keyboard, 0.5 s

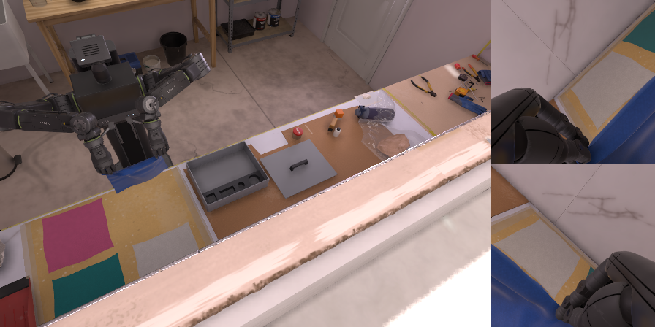R -439 970 606, 3 100 0, 51 -2 -86, 0, tips 12 41 102, 18 39 104, 3 42 107, -11 38 103, -23 40 92. L -286 970 687, -2 100 -3, -41 2 91, 0, tips 15 -37 105, 19 -47 107, 3 -36 104, -10 -38 102, -23 -39 92. Base. Camera 1248, 6 83 56, 100 -7 0

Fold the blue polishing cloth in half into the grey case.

R> a5 f4 w5 L> a5 f4 w5
